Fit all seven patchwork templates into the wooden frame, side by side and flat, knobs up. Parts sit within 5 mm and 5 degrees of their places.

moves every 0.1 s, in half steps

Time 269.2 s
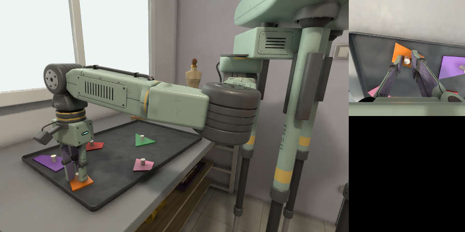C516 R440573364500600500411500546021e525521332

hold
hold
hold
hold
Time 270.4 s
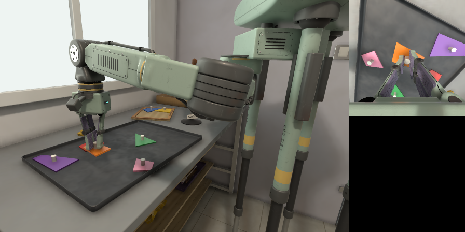C516 R447559384500600499402500517011e521512334

R527492586501462499500e474484514
R527494586500462500500e472484515
R525496584500462500500e469482518
R524496583503464500500e465484522
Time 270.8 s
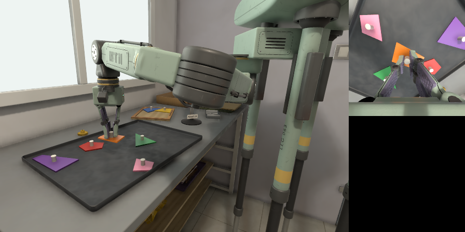C516 R451558400500600499400500493011e515508337

R525496584503462500500e464482524
R525496584500462500500e460478528
R527498586500462500500e456476535
R527500586501464499500e457474537
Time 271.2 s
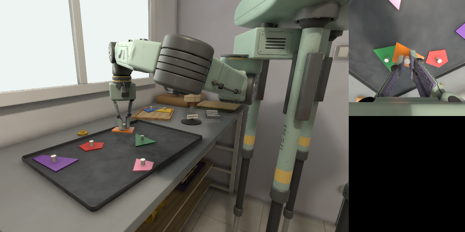C516 R458557421500600499408500462011e506503344

R525498584503462500500
R526498583501462501500
R526500583500464500500
R527500586501462499500e454470558
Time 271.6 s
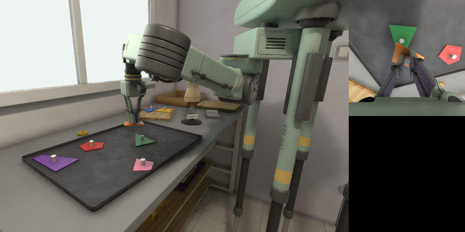C516 R464557440500600499421500438011e496498353

R525500587501462499500
R525498584501462501500
R525498584501462501500
R527500586501462499500e451506567
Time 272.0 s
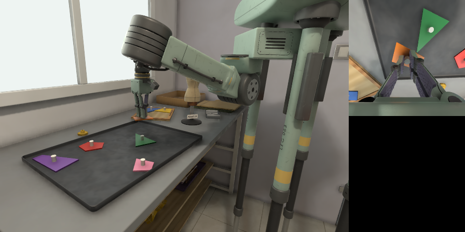C516 R469557459500600500442500418011e486492368

R525500584501464499500e453512571
R524500583500464500500
R527500586501462501500e463502580
R527500586501462501500e463516580
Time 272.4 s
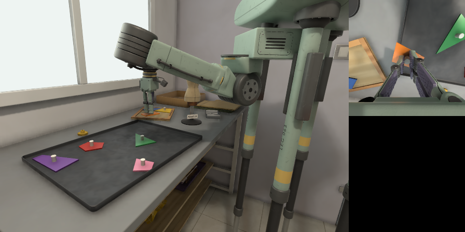C516 R475557477500600500467500406011e476493385

R525502584500462500500
R525504581500464500500
R526502583501464501500
R527502586503462500500
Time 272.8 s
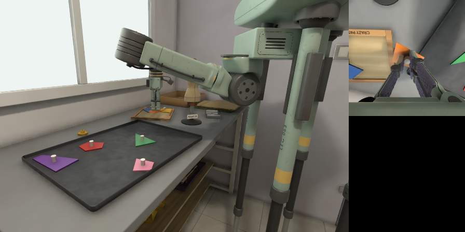C516 R480557493500600499491499400011e471493404

R527504586503462500500e487516584
R525506581501464501500e490522584
R525512581500464500500e498512584
R523518574500464500500e505504576
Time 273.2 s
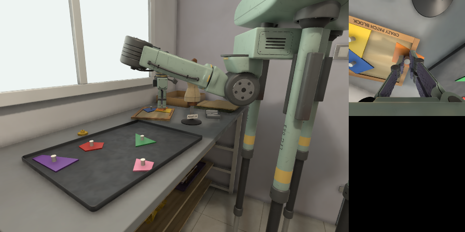C516 R486560514501600499523499403011e470495423

R517526552501470501500e504506551
R506530525501478501500e501508523
R502520507503488500500
hold
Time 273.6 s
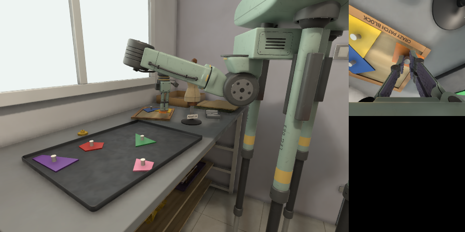C516 R488564519500600500536500407011e470497431

R500500500
hold
R500502500
R500510500500498500500
R501520501500496500500
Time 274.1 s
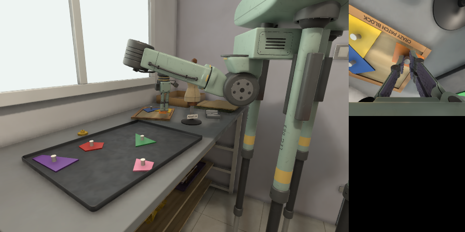C516 R488565519500600500537500407011e470497430

R503526500500496500500
R500526500
R500520500
R500514500
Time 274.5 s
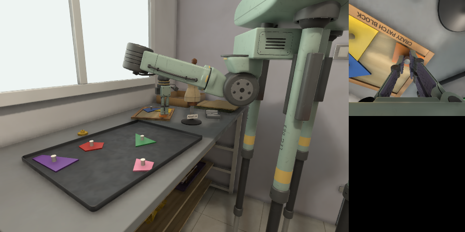C516 R488571519500600500538500408011e469500431

R503510497
R504506496
R503504494
hold
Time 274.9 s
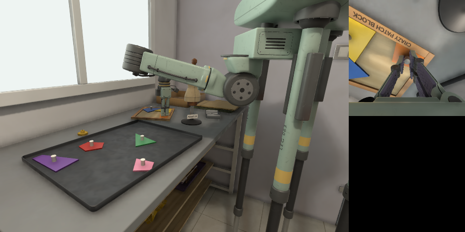C516 R488572518500600501538501408011e469501430

R501502499
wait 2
R501502501499500499521
hold
R501500499500500500500
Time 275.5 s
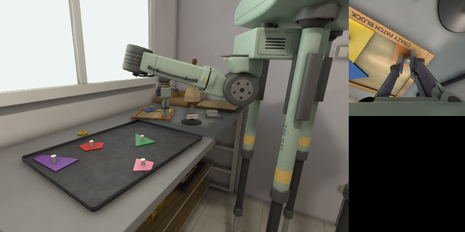C516 R488572518501600500538500408014e469501431

hold
hold
R499500501
hold
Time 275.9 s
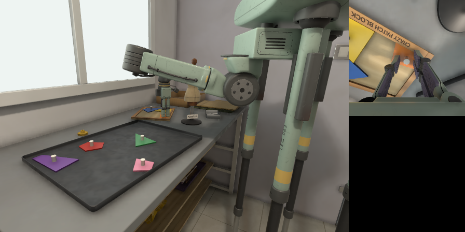C516 R488572518500600500538500408033e469501430

hold
hold
R500480500
R498460493e505474491
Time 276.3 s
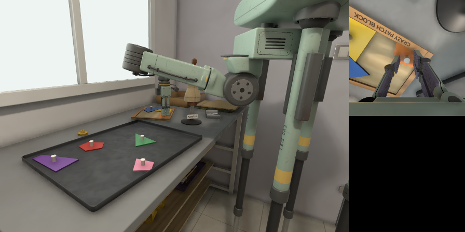C516 R488570518500600500538500408033e469500430

R488448472500502500500e505466469
R479446447500506500500
R471458420500508500500
R468474406500510500500
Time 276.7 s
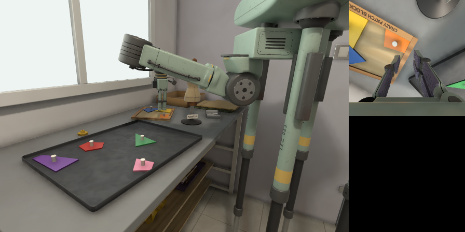C516 R483560505500600501534501406033e470495418

R470486398499510499500e508494395
R474492396497510500500e515492396
R477494396497510500500e520500395
R479496395499510499500e525508395
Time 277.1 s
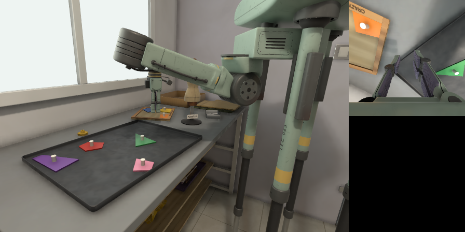C516 R478557482500600500527500404033e473494395

R480496393499510499500e532512396
R483498396500510500500e541512398
R486498396500510500500
R488498393497510500500
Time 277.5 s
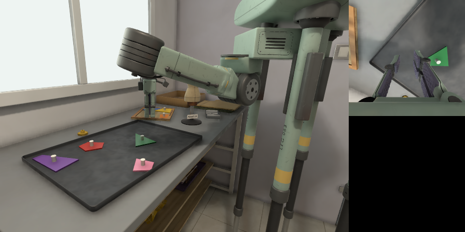C516 R474557459500600501519501402033e482497371

R491500393497510500500
R494500393499510499500e569520409
R497500393499510499500e577516416
R498500394499510499500
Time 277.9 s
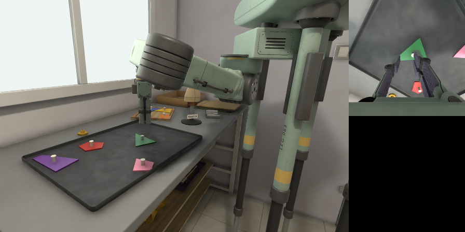C516 R473557438500600501513501401033e497502351

R500502395497510500500
R503502392497510500500
R507502394500510500500e596526442
R508504395500510500500e598522452
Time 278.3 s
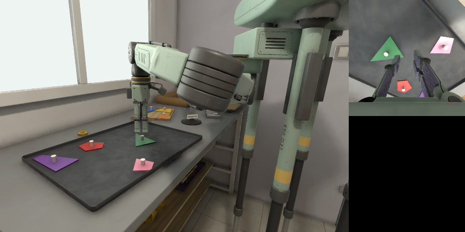C516 R474557412500600501504501400033e517508336

R510504394499510499500e596522459
R513506396497510500500e605494467
R517512403497510500500e600492476
R520518415499510499500e586514482
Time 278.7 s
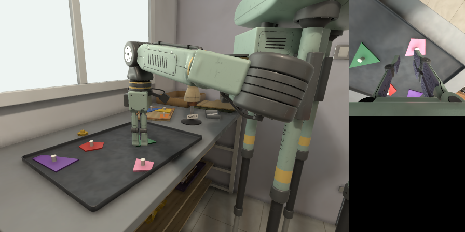C516 R478559390500600500496500400033e540510328

R512526443500508500500e556524490
R506530470500506500500
R503520491497504500500
hold
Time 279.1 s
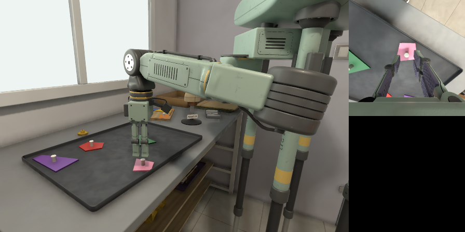C516 R479564384500600500492500400033e548515327

hold
hold
R500512503
R500524503
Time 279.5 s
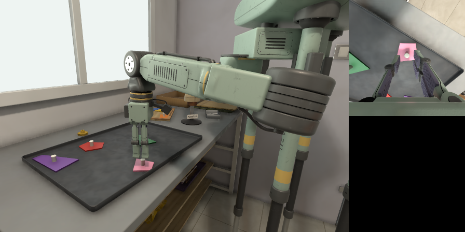C516 R479566384500600499492499400033e548515327

R499532501
R500534500
R500528500
R500518500500500500467
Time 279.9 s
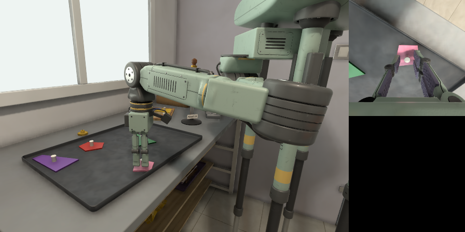C516 R479572384500600499492499400033e548519327

R500510500
R500506500
R500502500
hold
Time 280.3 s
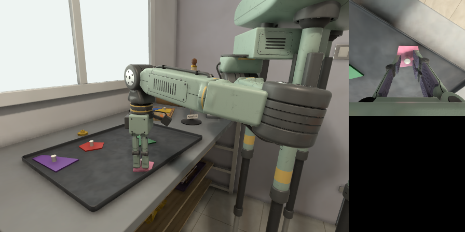C516 R479573384500600499492499400025e548520327

hold
hold
hold
hold
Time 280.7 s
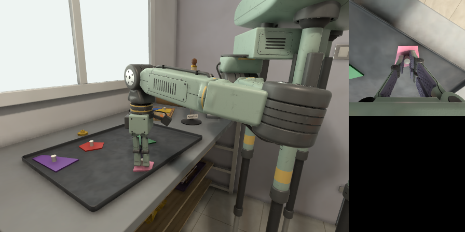C516 R479573384500600499492499400012e548520327

R499480501
R499458507
R492444531e468464505
R485444560e442458509
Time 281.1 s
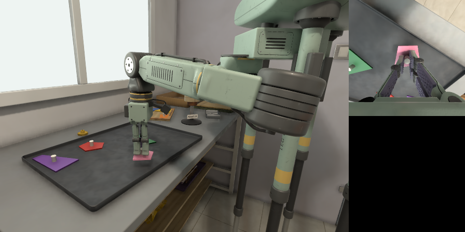C516 R478564389500600499492499400011e545515327

R483456585e416456519
R483474600e403468527
R485486607503500500500e399472537
R486490608e402474542
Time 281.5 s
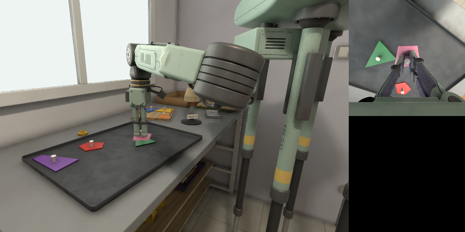C516 R475559408500600499492499400011e524507333

R490492609e401474552
R492494611e401474564
R493496612e404474572
R496498612e410478578
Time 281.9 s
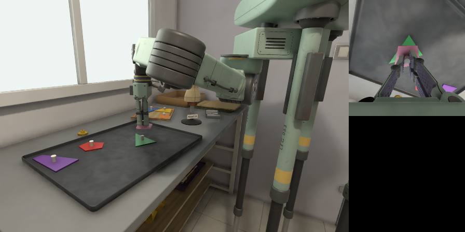C516 R473557435500600499492499400011e502501347

R499498612501502501500e416480583
R502498609e423486587
R502498612e429484595
R505500609e439484599
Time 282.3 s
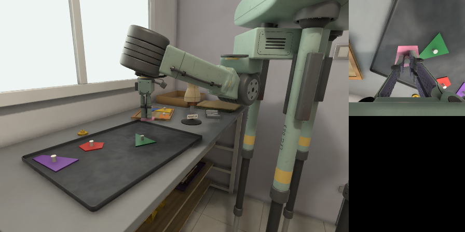C516 R473557459500600499491499400011e485496367

R506500610e445486602
R509500610e453492602
R510500609e462494604
R513500609e469494606
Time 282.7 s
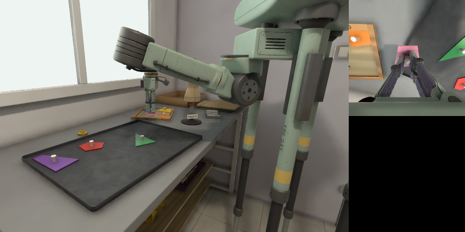C516 R475557484500600499491500400011e474494390

R515500610e475498608
R516502606e483502605
R519504606e490504606
R522504608e497502608
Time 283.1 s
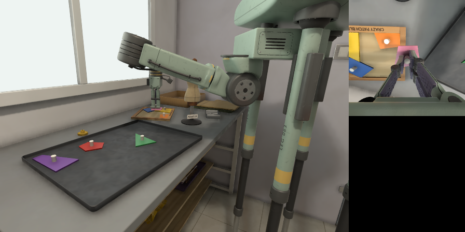C516 R479557507500600499491499400011e470494414

R524504608e503506607
R526506607503502500500e509512604
R527514597e514514596
R527520586e517516584
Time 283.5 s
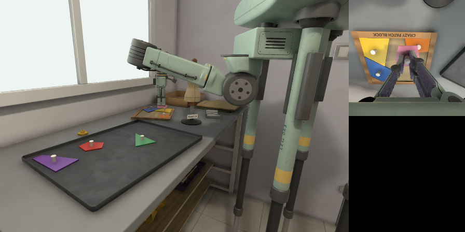C516 R484559527500600500490500400011e472496438

R517526558
R509532528
R502524507
R499508501500500500500
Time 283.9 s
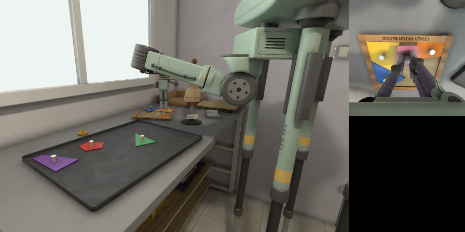C516 R487565535500600500490500400011e473499446

hold
R500500500
hold
R500510500500502500500
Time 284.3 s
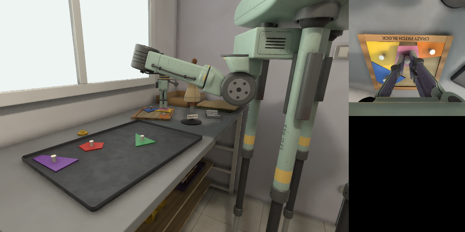C516 R487565536500600500490500400011e473499446

R499520499500504500500
R499526499500504500500
R499526499
R500520500
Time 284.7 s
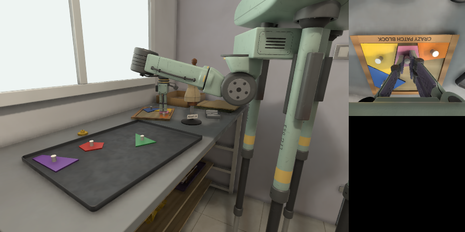C516 R487570535500600500488500401011e473502446

R501514501
R506510500e501498501
R510506498
R508502500
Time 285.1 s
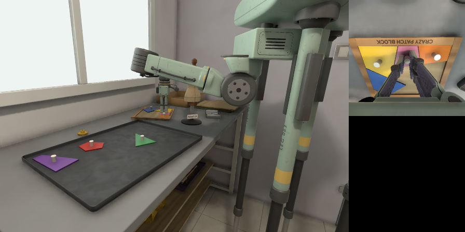C516 R488572535500600500488500401011e473503447

R503502500
hold
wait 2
R503502500500500500521
hold
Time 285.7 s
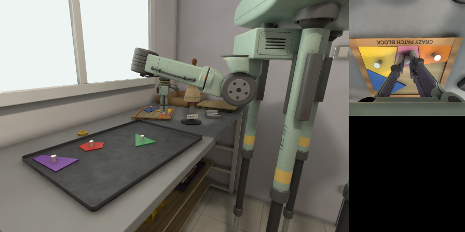C516 R488572535500600500488500401014e473503447

hold
hold
hold
hold
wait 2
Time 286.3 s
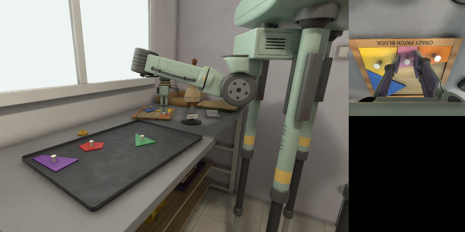C516 R489572535500600500488500401032e473503447

R499480499
R497460494
R485446475
R475446451e491468445
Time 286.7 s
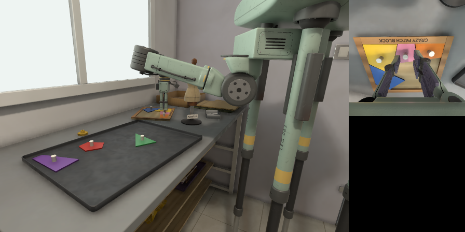C516 R487565533500600500488500401032e472500444

R461458428e486472424
R455474414e486480410
R452486408e489490404
R452492408e493496405
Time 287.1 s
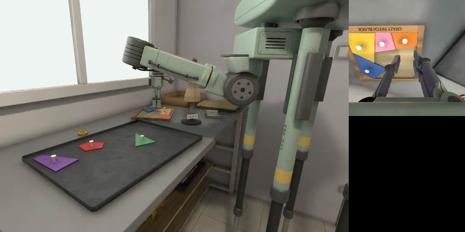C516 R479559518500600500488500401032e470495425

R452494408e497498407
R452496408499500499500e502502408
R452496408e507502411
R452498408e513502410
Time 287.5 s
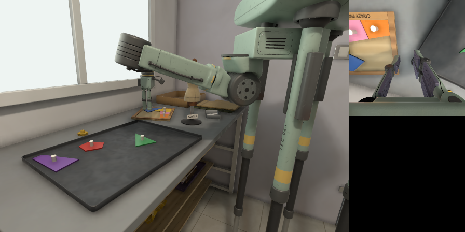C516 R467557495500600501488501401032e470495404

R451498407e517502415
R449500405e522502416
R452500408
R452500405
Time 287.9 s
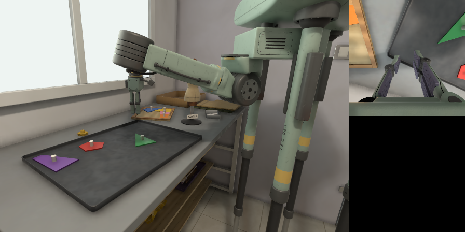C516 R458557477500600500488500401032e475496386

R452500408
R451500407e531506435
R452502408e532504440
R451502407e532510442
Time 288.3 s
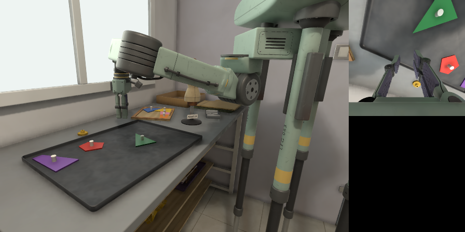C516 R446557454500600500488500401032e481499370

R451502407500498500500e531510450
R451504407e531508455
R452504405e529508461
R452508408e526514464
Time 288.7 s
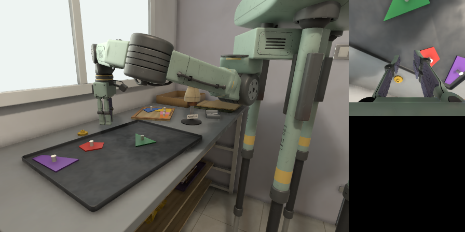C516 R436558433501600501489501401032e488501360

R455512414e522512471
R461520425
R473526450
R487530476
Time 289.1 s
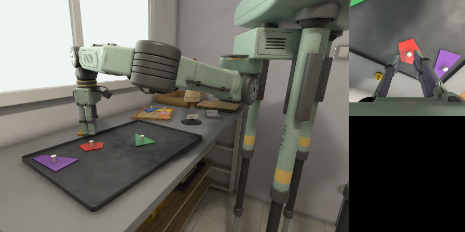C516 R428561418501600501489501401032e492505355

R496520493
hold
R500500500
hold
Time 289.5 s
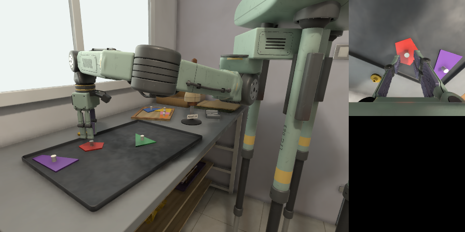C516 R427565417500600500489500401032e492506354

R501502501
R501512501
R501522501
R501530501
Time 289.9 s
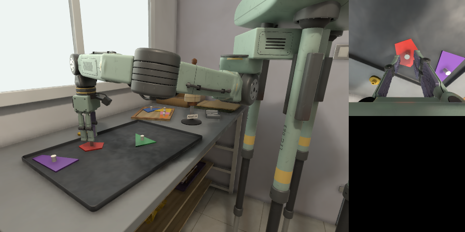C516 R427568417500600500489500401032e492508354

R500532500
R500528500e497510500
R500520500500500500467e501500499
R500510500
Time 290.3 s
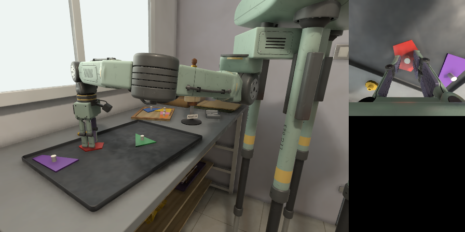C516 R427573417500600500489500401031e492510354

R500504500
hold
hold
hold
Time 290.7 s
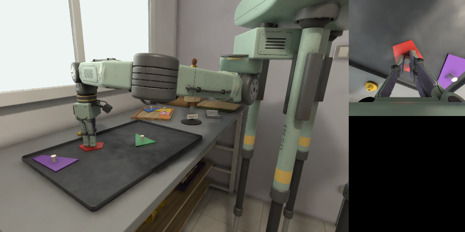C516 R427573417500600500489500401012e492510354

R501480501
R502458507499502501500
R511442529499510501500
R521440556500518500500
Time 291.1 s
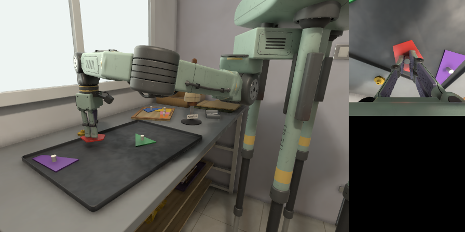C516 R429564421499600500484500401011e491507355

R531454581500526500500e476474535
R535472594499532499500e469482542
R538484599501536499500e463488551
R540490604501536499500
